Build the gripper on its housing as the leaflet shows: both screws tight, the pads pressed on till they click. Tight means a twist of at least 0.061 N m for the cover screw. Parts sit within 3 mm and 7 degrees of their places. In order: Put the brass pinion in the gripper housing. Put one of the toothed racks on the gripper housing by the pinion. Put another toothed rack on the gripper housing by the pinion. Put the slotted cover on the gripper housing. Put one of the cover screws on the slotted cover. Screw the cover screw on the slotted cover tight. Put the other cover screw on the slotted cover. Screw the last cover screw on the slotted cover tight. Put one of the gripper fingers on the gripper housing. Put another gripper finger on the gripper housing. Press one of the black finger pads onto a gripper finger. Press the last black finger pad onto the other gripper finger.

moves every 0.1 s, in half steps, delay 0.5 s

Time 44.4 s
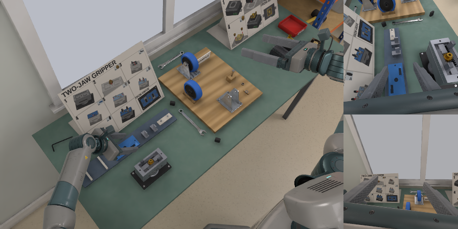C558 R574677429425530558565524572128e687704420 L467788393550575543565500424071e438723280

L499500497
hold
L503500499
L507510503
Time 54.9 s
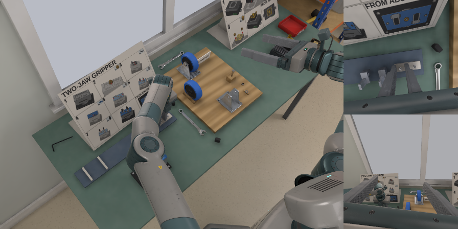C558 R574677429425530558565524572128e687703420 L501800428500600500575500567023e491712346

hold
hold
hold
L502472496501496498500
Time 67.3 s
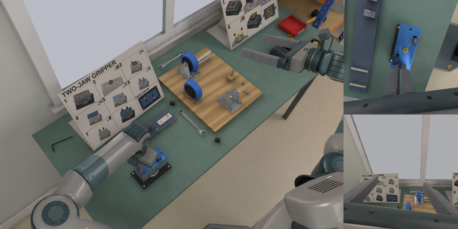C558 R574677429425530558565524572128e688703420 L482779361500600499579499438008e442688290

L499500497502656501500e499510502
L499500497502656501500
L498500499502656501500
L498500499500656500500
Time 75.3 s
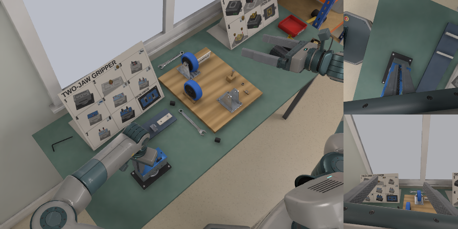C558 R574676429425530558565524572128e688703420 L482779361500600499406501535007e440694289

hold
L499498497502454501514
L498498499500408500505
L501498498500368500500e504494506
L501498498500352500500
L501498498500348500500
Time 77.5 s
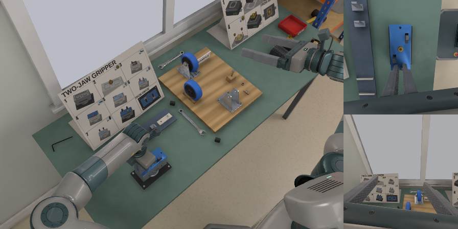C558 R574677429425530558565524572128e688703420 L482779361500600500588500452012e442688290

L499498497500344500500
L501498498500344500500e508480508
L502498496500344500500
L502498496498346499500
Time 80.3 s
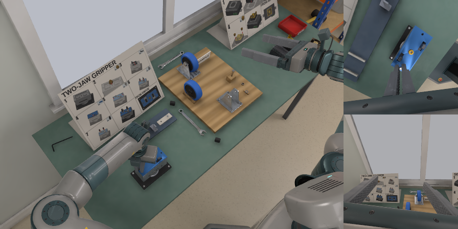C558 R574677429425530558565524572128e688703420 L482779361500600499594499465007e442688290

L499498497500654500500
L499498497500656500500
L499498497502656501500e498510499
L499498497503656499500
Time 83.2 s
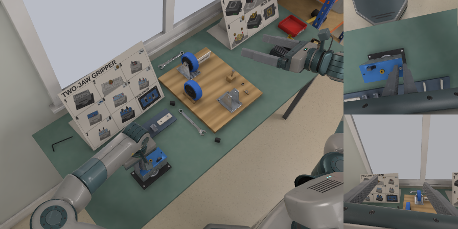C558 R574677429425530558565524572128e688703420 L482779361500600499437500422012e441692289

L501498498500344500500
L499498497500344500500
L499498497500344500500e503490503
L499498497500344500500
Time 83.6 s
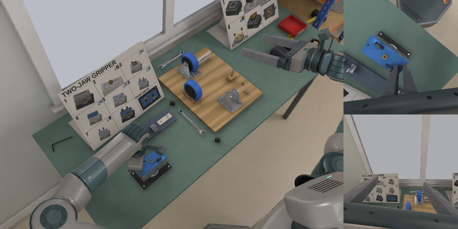C558 R574677429425530558565524572128e688703420 L482779361500600500514499401012e441690290

L501498498499344502500e506482507
L501500498499344502500
L501498498499346502500
L499498497500346500500e507482505
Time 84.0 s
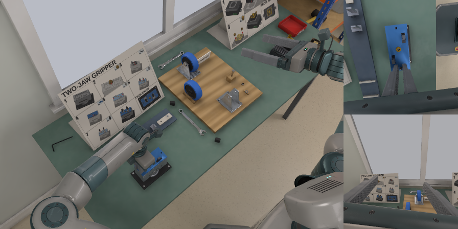C558 R574677429425530558565524572128e688703420 L482779361500600499582499443012e442688290

L500498496500344500500
L500498496500344500500
L501498498499344502500
L501498498499344502500e508482508
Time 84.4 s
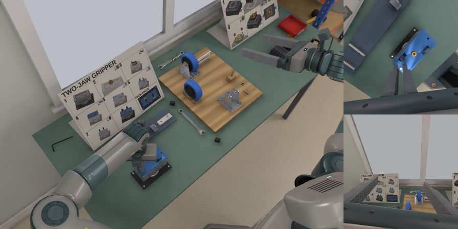C558 R574677429425530558565524572128e688703420 L482779361500600499598500522012e442686290

L501498498499344502500
L499500497500344500500
L500498496500352500500e508484508
L499498497500390500500
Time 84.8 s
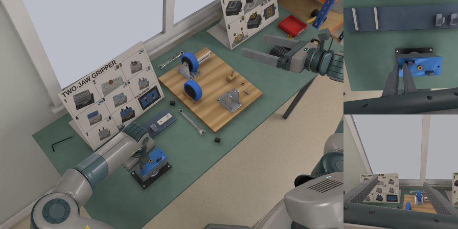C558 R574677429425530558565524572128e688703420 L482779361501600500550500586012e443683291

L501498498500442500488
L501500498500516500500
L501498498500580500500
L499498497500624500500e494516498
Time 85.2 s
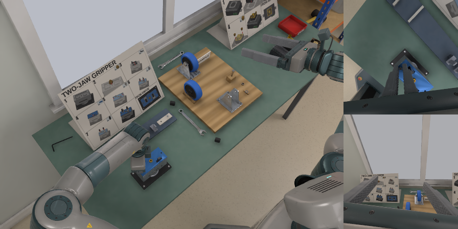C558 R574677429425530558565524572128e688703420 L482779361500600500471500596012e444680291

L499498497501646498500
L499498497503652499500
L499498497503654499500e494520498
L499498497503654499500
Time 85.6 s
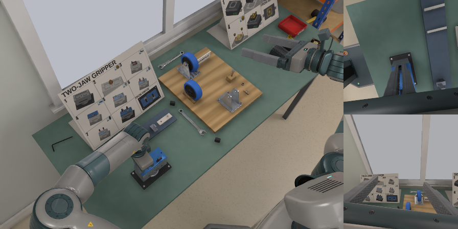C558 R574676429425530558565524572128e688703420 L482779361500600499446501584008e444680292

L499498497503656499500
L499498497500656500500
L499498497500656500500e497514501
L499498497500656500500
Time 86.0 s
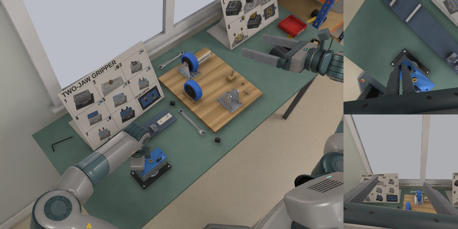C558 R574677429425530558565524572128e688703420 L482779361500600499517501599007e443683291

L499498497501656498500
L499498497501656498500
L499498497501656498500e496514498
L499498497503656499500
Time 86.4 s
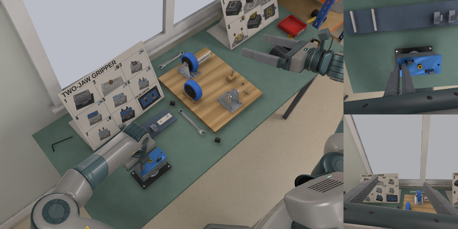C558 R574677429425530558565524572128e688703420 L482779361500600499584500555007e442686290

L499498497503656499500
L499498497502656501500e496514498
L497498497502656501500
L497498497502656501500e499510502
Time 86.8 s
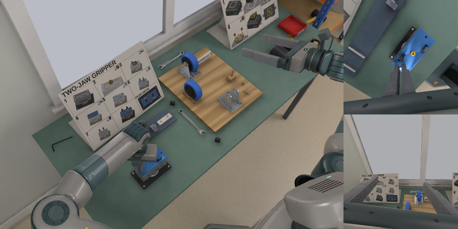C558 R574677429425530558565524572128e688703420 L482779361500600499597499476007e442688290

L497498497500654500500
L497498497500654500500
L499498497500654500500e499510502
L498498499500656500500
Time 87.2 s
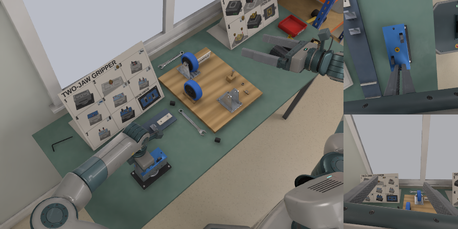C558 R574676429425530558565524572128e688703420 L482779361500600499548499412007e441690289

L498498499502656501500
L498498499502656501500e498508499
L498498499503656499500
L498498499503656499500
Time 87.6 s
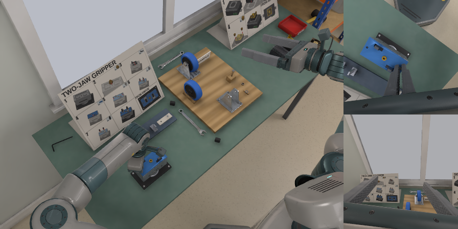C558 R574677429425530558565524572128e688703420 L482779361500600499469500405007e441692289

L498498499500648500500e499506502
L498498499502610501500
L498498499502566501500
hold
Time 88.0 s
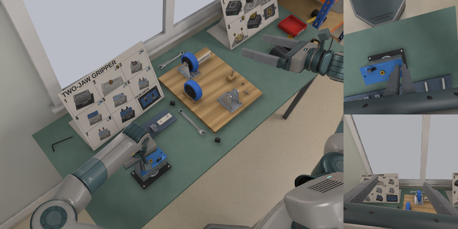C558 R574676429425530558565524572128e688703420 L482779361500600499409500458007e440693289

hold
hold
hold
L499498497500500500500
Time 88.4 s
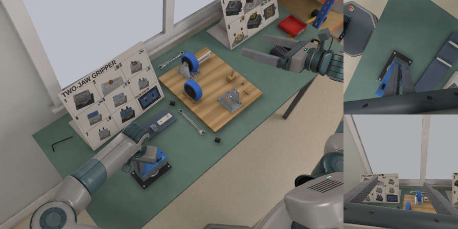C558 R574676429425530558565524572128e688703419 L482779361500600499404501528008e440694289

hold
hold
hold
L499498497500500500500
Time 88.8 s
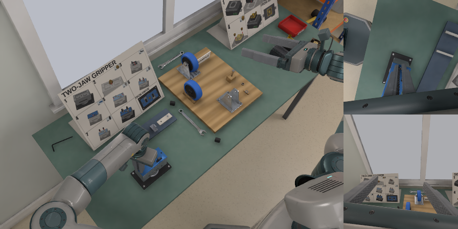C558 R574677429425530558565524572128e688703419 L482779361501600499407501536008e440694289

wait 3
L499498497500492500514
L499498497501458503505
L501498498499418502500
L501498498499384502500
L501498498500364500500e504492506
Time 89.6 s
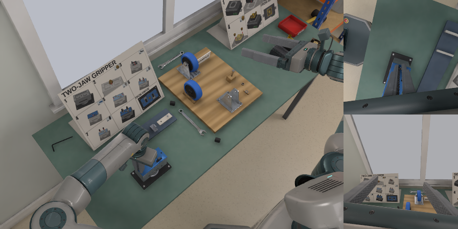C558 R574677429425530558565524572128e688703420 L482779361501600499407501537008e440694289

L501498498500354500500
L501498498500348500500
L501498498500346500500
L501498498500346500500e503490503
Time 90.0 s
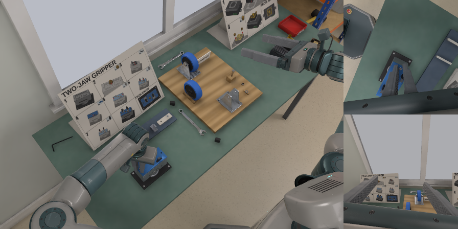C558 R574676429425530558565524572128e688703419 L482779361500600499400500506013e440694289

L499498497499346502500
L499498497499346502500
L499498497500344500500e503490503
L501498498500344500500
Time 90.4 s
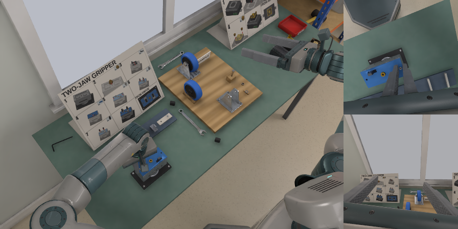C558 R574677429425530558565524572128e688703419 L482779361500600499425500434013e440693289

L499498497500344500500
L500500496500346500500e503492503
L500500496500346500500
L502498496500346500500e505486504
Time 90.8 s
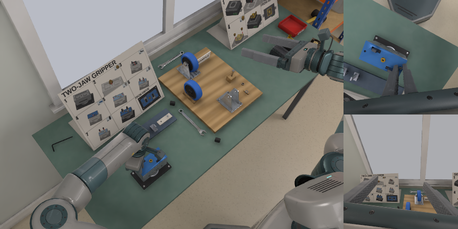C558 R574677429425530558565524572128e688703420 L482779361500600499497499400013e441691290

L501498498500346500500
L501496498499346502500
L499498497499346502500e506484507
L499498497499346502500
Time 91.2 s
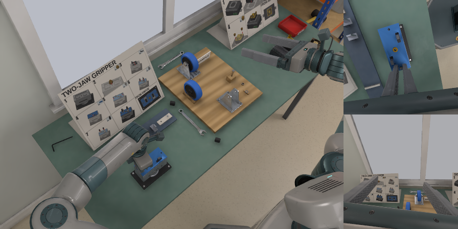C558 R574677429425530558565524572128e688703419 L482779361500600499571499429013e441689290

L499498497500344500500
L501498498500344500500
L501498498500344500500e505486504
L502498496499346502500
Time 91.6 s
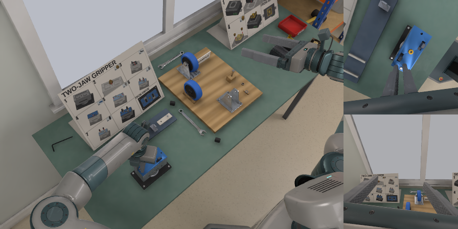C558 R574677429425530558565524572128e688703420 L482779361500600499600500503013e442687290

L501498498499346502500
L502500496499346502500e508482508
L499500497500346500500
L499498497500346500500
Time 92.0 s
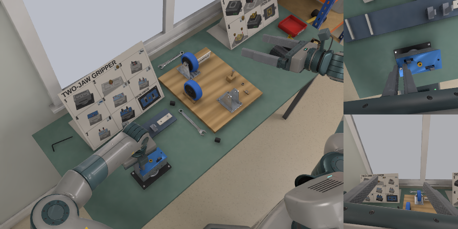C558 R574676429425530558565524572128e688703420 L482779361501600499566500575013e442685290

L499498497500378500500
L499498497500424500488
L499498497500496500500e504494506
L499498497500562500500e499504502
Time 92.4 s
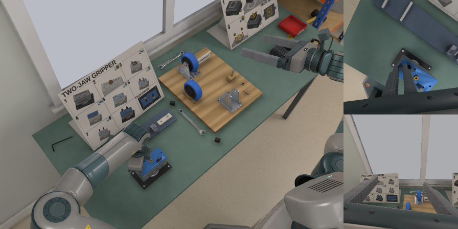C558 R574677429425530558565524572128e688703420 L482779361500600499490501600013e443682291

L499498497500612500500
R499498497 L499498497502640501500
L499498497503650499500
L501498498503652499500e494518498
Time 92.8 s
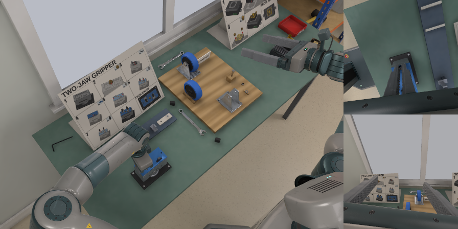C558 R574676429425530558565524572128e688703420 L482779361500600500444501583007e444681291

L501498498501654498500
L499498497502654501500
L499498497500654500500
L499498497503654499500e496516498
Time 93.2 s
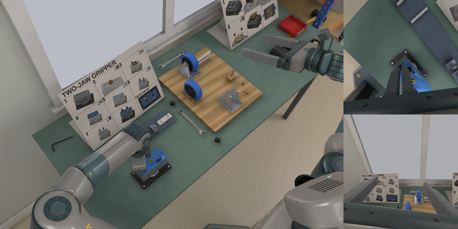C558 R574677429425530558565524572128e688703420 L482779361500600499504501600007e443683291

L499498497501654498500
L499498497501656498500
L499498497502656501500
L499498497502654501500e498510499
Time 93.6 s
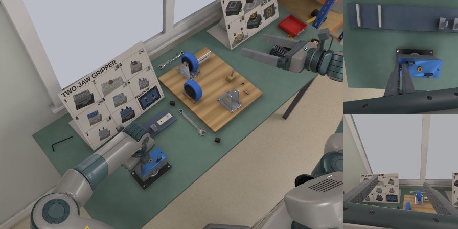C558 R574676429425530558565524572128e688703419 L482779361500600499575500566007e442686290

L499498497502654501500
L497498497500654500500
L497498497500654500500
L497498497500654500500e496514498
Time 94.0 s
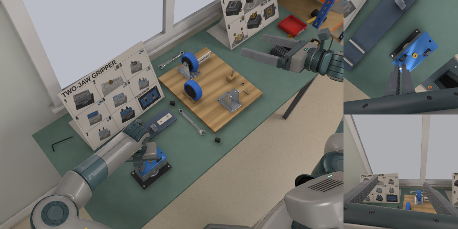C558 R574676429425530558565524572128e688703419 L482779361501600499599499490007e442688290

L497498497501654498500
L497498497500656500500
L497498497500656500500e499508502
L499498497502656501500
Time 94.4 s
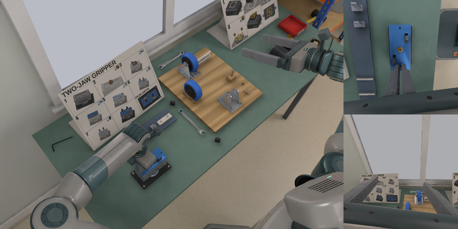C558 R574677429425530558565524572128e688703420 L482779361500600499561499420007e441690290

L499498497502656501500
L501498498500654500500
L502498496500654500500e498508499
L500498496500654500500
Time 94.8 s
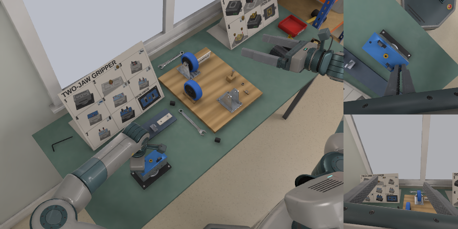C558 R574676429425530558565524572128e688703419 L482779361500600499484499401008e441692289

L500498496500656500500
L499498497500654500500e498506499
L499498497500624500500
L499498497500578500500
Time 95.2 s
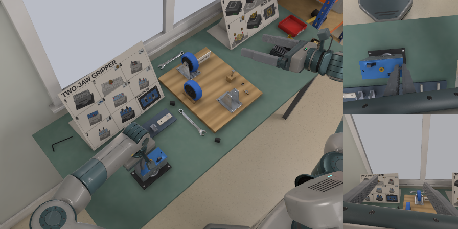C558 R574677429425530558565524572128e688703419 L482779361500600500417500444008e440693289

hold
hold
hold
hold
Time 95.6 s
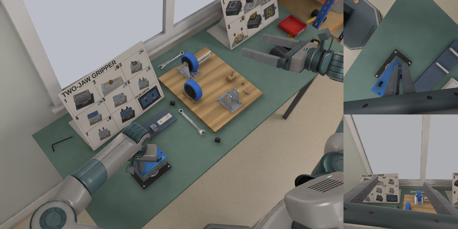C558 R574676429425530558565524572128e688703419 L482779361500600499402501520008e440694289

L499498497500458500514
L499498497500414500505
L499498497500376500500e503492503
L501498498500360500500
